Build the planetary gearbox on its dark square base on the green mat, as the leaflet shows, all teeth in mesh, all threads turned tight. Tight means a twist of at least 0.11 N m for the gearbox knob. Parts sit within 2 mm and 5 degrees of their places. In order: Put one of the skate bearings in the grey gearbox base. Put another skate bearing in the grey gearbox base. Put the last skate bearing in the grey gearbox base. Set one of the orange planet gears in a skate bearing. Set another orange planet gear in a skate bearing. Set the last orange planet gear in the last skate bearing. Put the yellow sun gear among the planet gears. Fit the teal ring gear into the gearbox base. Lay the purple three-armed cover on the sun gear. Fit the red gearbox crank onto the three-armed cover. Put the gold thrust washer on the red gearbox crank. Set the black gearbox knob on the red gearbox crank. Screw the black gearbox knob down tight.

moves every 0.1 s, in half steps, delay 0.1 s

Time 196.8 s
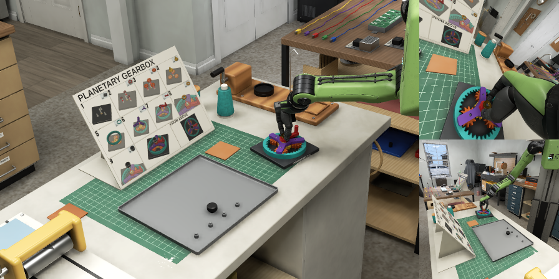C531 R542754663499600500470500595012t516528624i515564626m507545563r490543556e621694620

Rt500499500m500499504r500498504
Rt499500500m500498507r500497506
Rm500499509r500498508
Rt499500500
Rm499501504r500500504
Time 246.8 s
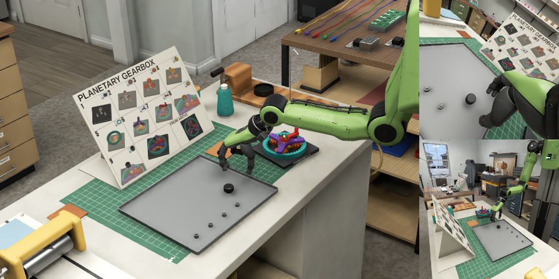C531 R504754618500600500409500541051t515517625i524582626m506583626r490540566e596704586

R480514483499494502500t500501500i500495500m500494500
R492510490t501501499m500498499
Rt501507499i500496500m500496499r500500498
R501500498500500500500t500502500i500498500m500498500r499500500
Rt500506499i500496499m500496499r500500499
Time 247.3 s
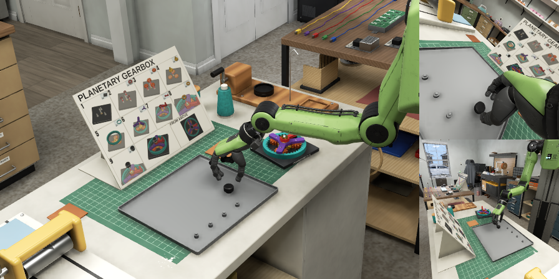C531 R499757613500600500406500535037t515522624i524574626m506574625r490540566e592703584

R498502499t500497501i500501500m501501501r500500501
R495514497500498500500t500497500i500501500
R494524494
R496528495500498500500
R497526498t500499500
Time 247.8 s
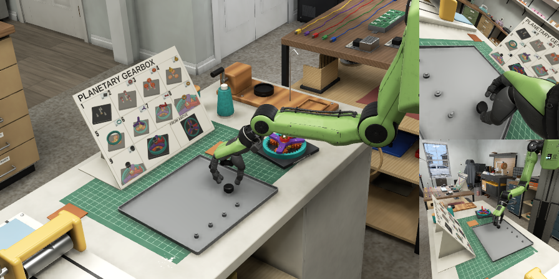C531 R498759613500600500406500534036t515522624i524573625m507573626r490540566e591703584

R498520499
R500514500
R500508500
hold
hold
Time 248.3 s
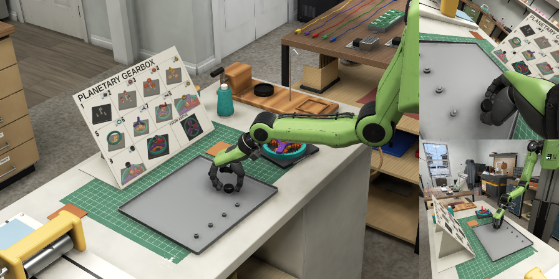C531 R498764612500600500406500534037t515521624i524573625m507573626r490540566e590703584

Rt500504500i500496500m500495499
Rt500505500i500495500m500494499
Ri500495500m500494500
Rt500504500i500495500m500495500
Rt500504500i500495500m500495500
Rt500504500i500495500m500495500
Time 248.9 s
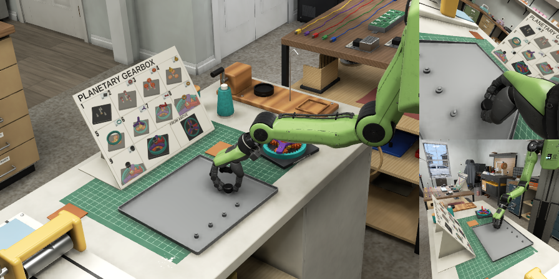C531 R498764612500600500406500534026t515526624i524567625m507566625r490540566e590703584

Rt500499500i500494500m499500500
Rt500505499i499498499m499498499
Rt501514496i499495498m499494497r500500498
Rt502521494i499493497m500491496r500500497
Rt502515496i499493498m500493498
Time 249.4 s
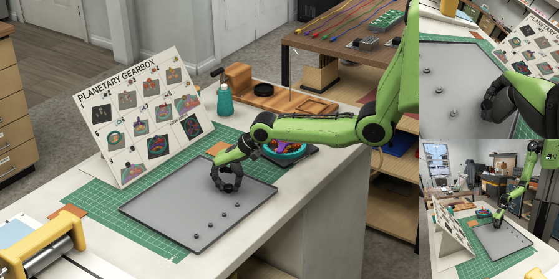C531 R498764612500600500406500534022t515527624i524564625m506564625r490540566e590703584

Rt501515496i499492498r500500497
Rm500492497r500500497
Rt501516496
Rr500500497
R501498498t502517495i498492497
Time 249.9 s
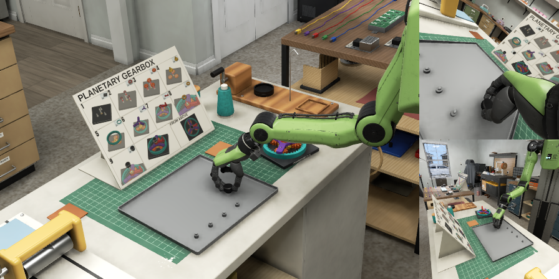C531 R498764612500600500406500534021t515528624i524563625m506563625r490540561e590703584

R501488498m499492497r500501497
R502478501t502518494i498491497
R507468507500502500500m500491496r500501498
R514462516500506500500r500501499
R529464534500514500500t502519494i499490497r500501499
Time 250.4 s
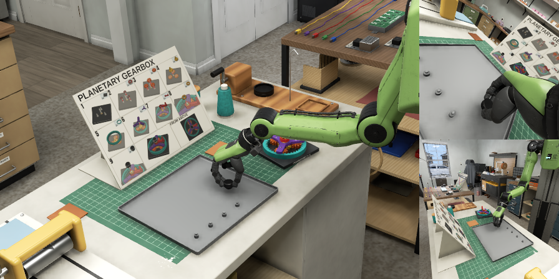C531 R499760613500600500406500534020t515528624i523564625m506563625r490541557e591703584

R541468551500520500500
R552476560500524500500r500501499
R557482568500526500500t502520494m499490496
R561486570501528498500i498490497
R561486570500530500500t502521494
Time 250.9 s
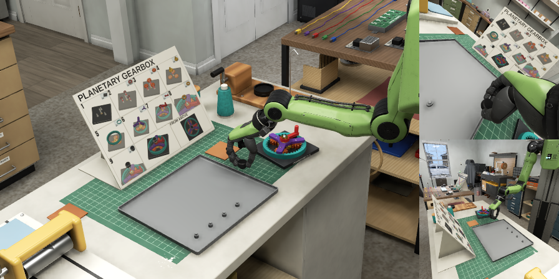C531 R510752627500600500414500551020t516528624i524563625m507563625r490543556e602705591

R559488571500532500500
R559490571501532498500
R559488569501532498500
R557488568500532500500
R555488564500532500500
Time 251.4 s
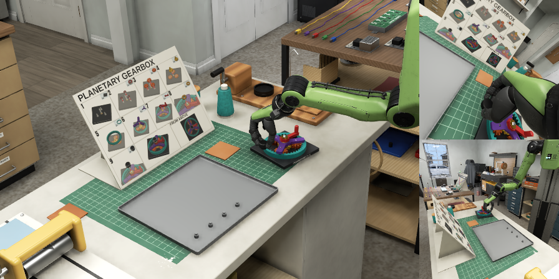C531 R527749645500600500433500574020t516529624i524564625m506563625r490543555e614702604

R552490560501532498500
R545494553500528500500
R538500545500524500500
R528506531501516498500
R516510519501508498500
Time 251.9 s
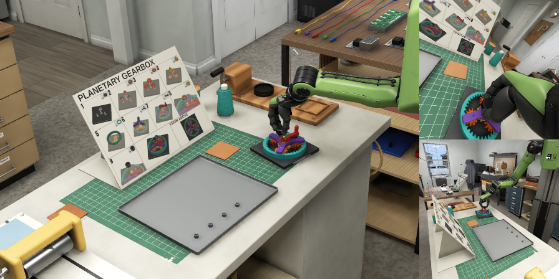C531 R540747661499600500456500590020t516529624i524564625m506563625r490543555e621698614

R508506510
hold
R500500500
hold
hold
R498504499
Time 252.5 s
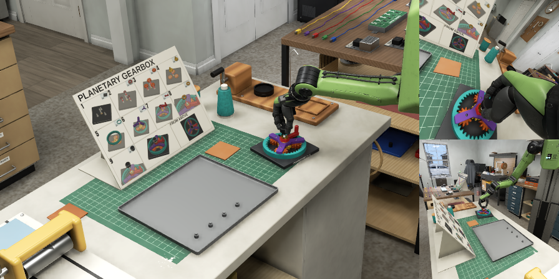C531 R542749663500600500460500591020t516529624i524564625m506563625r490543555e622697615

R498506499500498500500
R499506497
R501506498500498500500
R502506501
R502506501
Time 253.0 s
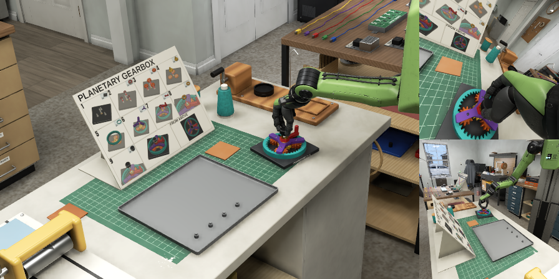C531 R542750663500600500458500591020t516529624i524564625m506563625r490543555e622697615

R500504500
R500502500500498500500
Rt501520493
R500502500
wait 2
R502502501496512507500
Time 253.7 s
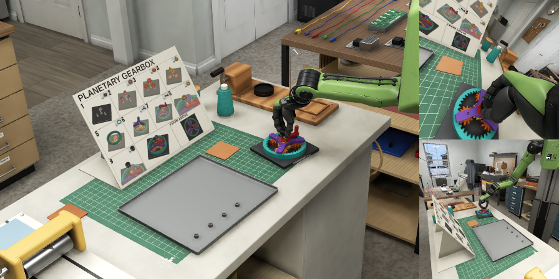C531 R542751663500600500457500590020t516529624i524564625m506563625r490543555e622697615

R502502501493522515500
R504502500493526519500
R504502500494524522500
R504504500494522525500
R505502499494520525500
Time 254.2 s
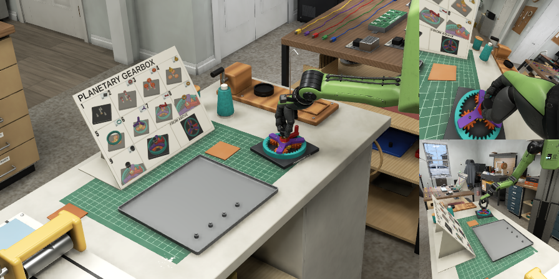C531 R542751663486599497474500596020t515528624i524563625m506563625r490543555e625697615

R503500499496512514500
R501496498
hold
hold
hold
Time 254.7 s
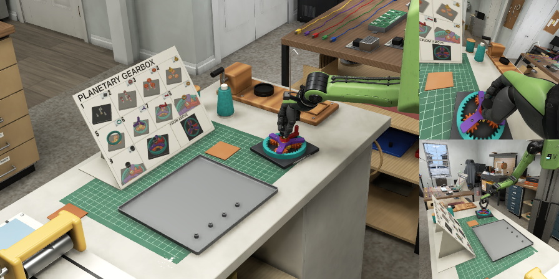C531 R542751663476597496483500599020t515528624i524564625m506563625r490543555e629696615

R500496500499502502500t501511498i499495499m500495499
Rt499500500i500499500m500499500
Rt500499500i500502500m500501500
R499500497500498500500t500498500i500503500m500503500
R498504499502492492500t500497500i500504500m500504500
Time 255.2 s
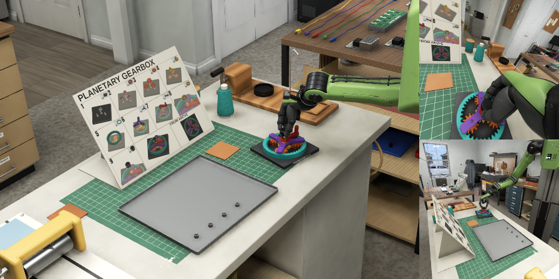C531 R542751663475597496484500599024t514526624i524565626m506565625r490543555e629696615

R496508500504486482500t501495500i500507500m500507500r500499503
R494506499505480477500r500498506
R494502499506478478500r500498508
R497500498506474478500r500498506
R497498498507474481500r500499504
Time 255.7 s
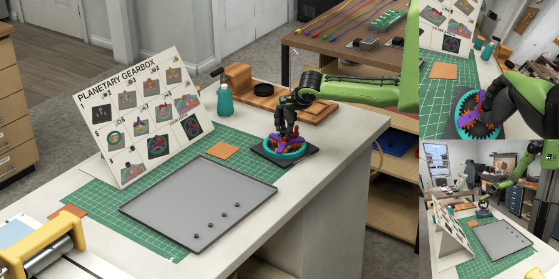C531 R542752663492600497467500595036t515521624i524572626m506572625r490541562e624697615

R498500499505484489500r500500502
R500500500502494497500r500500502
hold
R500500500500500500500
R497500501
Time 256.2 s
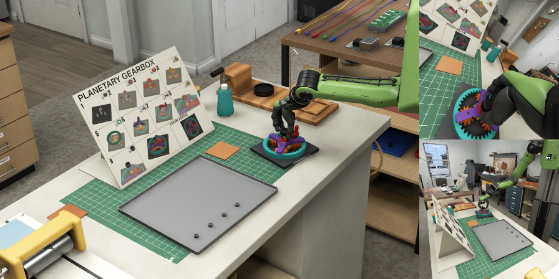C531 R542752663500600500458500591037t515521624i524572626m506572625r490540566e622697614

R485500509
R473500521
R474500524t500501500
R478498524500502500500
R488498530500506500500t500511499
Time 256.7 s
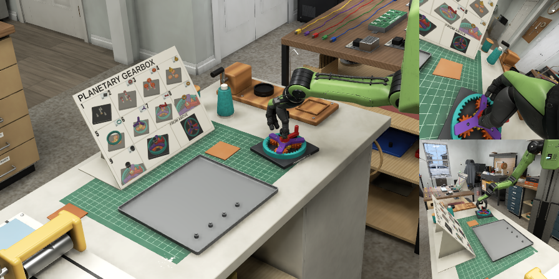C531 R537752667500600500458500591045t516512625i524572626m506572625r490540566e617697615

R498500534500508500500t498514499
R510500534500508500500t495515498
R519502526501508498500t492512498
R526502511500508500500t492504499
R527500498500506500500t495500500
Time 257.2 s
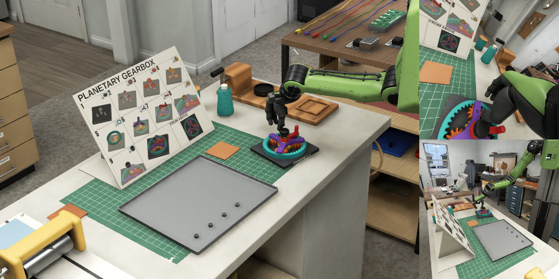C531 R538752674500600500465500594029t515528623i524572626m506572625r490540566e613695618

R520498486t498497501
R515500479500498500500t500495501
R511502474500494500500t502491502
R504502470500492500500t503487502
R493500470500490500500t505486502
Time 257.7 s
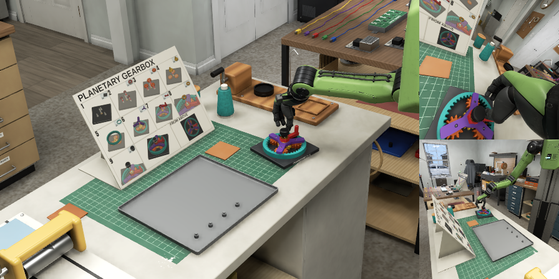C531 R543752670500600500465500594026t509531623i524572626m506572625r490540566e619696617

R482498475500490500500t508487502
R474498489499492502500t509493501
R472498499t508498501
R477498511500498500500t505502500
R483500520500500500500t502505500
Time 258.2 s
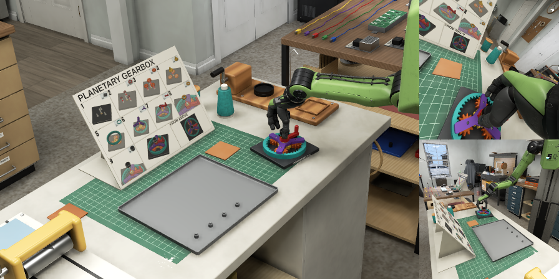C531 R538752666500600500458500591044t518513625i524572626m506572625r490540566e618697615

R492500525500506500500t500507499
R501500529500508500500t497509499
R508500529500508500500t495511499
R518502525500510500500t493510499
R527504514500508500500t491506499
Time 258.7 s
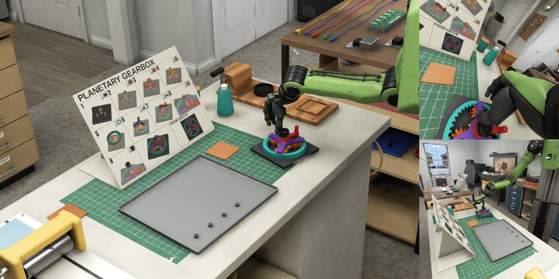C531 R536751673500600500464500593036t523522624i524572626m506572625r490540566e613696618

R531502500501506498500t491502500
R527500486t492498500
R519502476500498500500t494495501
R510502471500494500500t497492501
R503502469500492500500t501489502
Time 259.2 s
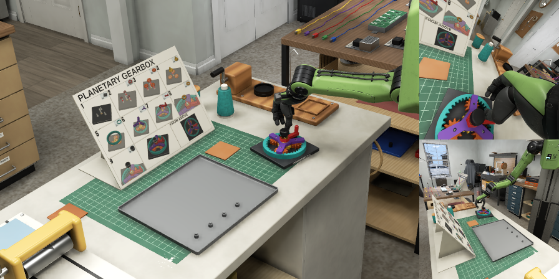C531 R542752671500600500466500594027t509531622i524572626m506572625r490540566e618696618

R493500473500490500500t504488502
R486498477500490500500t507490502
R485498486500494500500t509494501
R491500495t509499501
Rt506502500
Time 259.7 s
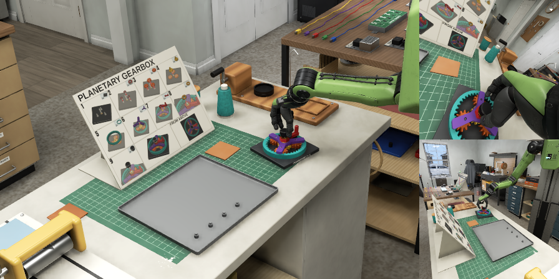C531 R541752666500600500459500591042t514515625i524572626m506572625r490540566e620697615

Rt504504500
Rt502505500
Rt501506500
R495500501t500507500
R485500502500498500500t500508499
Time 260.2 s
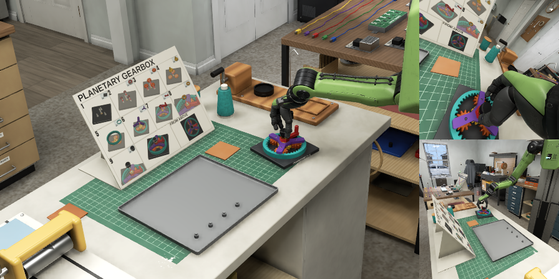C531 R541752666500600500459500591041t517516625i524572626m506572625r490540566e620697615

R479498508500496500500t500509499
R478498517t501510499
R482500526500502500500t500512498
R491500534500506500500t498514498
R505500534500510500500t495513498
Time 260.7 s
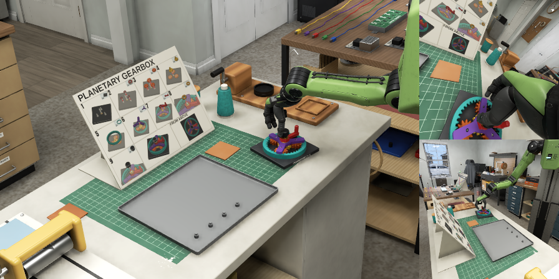C531 R536752669500600500460500591038t521519625i524572626m506572625r490540566e615697616

R517502527500510500500t493508498
R521500515500508500500t494502499
R523498505500506500500t497497500
R519498493500504500500t500493502
R517500484t501493502
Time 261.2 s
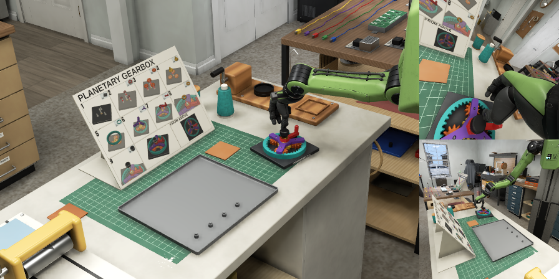C531 R540752673500600500467500594028t514529623i524572626m506572625r490540566e615695618

R515502476500496500500t501490502
R512502470500492500500t501486502
R502502466500492500500t503482503
R488500469500490500500t506481503
R476498481500490500500t509487502
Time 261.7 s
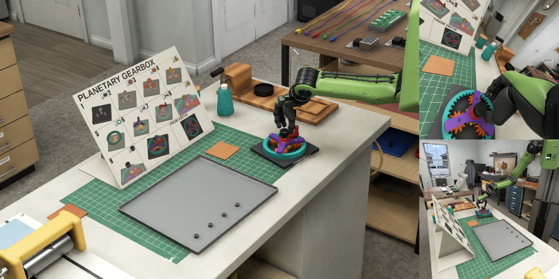C531 R543752668500600500462500593037t509521624i524572626m506572625r490540566e621696617

R473500495500492500500t508495500
R477502507t504500500
R482500515500500500500t499507499
R489498522500504500500t496509499
R495498527500508500500t495512499
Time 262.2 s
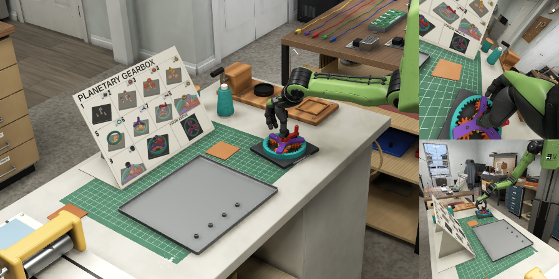C531 R537752668500600500458500591046t519511625i524572626m506572625r490540566e616697616

R503498530500508500500t493514499
R513500529500508500500t491515499
R524502522501508498500t489511498
R529502506500508500500t492503499
R524500491t498498500
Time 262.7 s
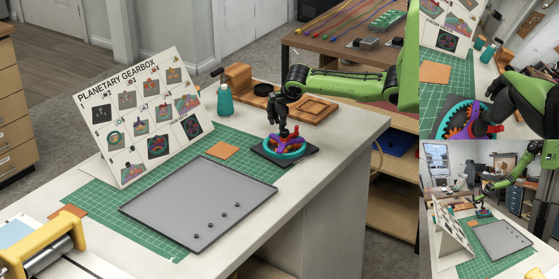C531 R539752674500600500466500594030t513528623i524572626m506572625r490540566e614695618

R516500482500500500500t502494501
R509498477500496500500t504494501
R505500473500492500500t505491502
R497500470500490500500t506489502
R487500471500490500500t508488502
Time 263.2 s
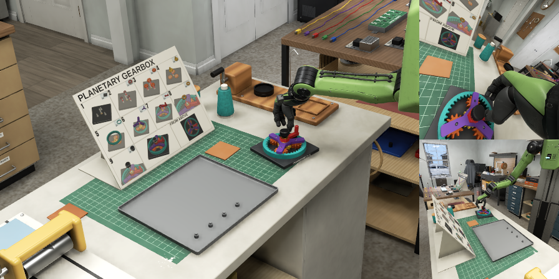C531 R543752670500600500464500593029t509528623i524572626m506572625r490540566e620696617

R483498478500492500500t510490501
Rt510496501
Rt506500500
Rt500504500
Rt498506500
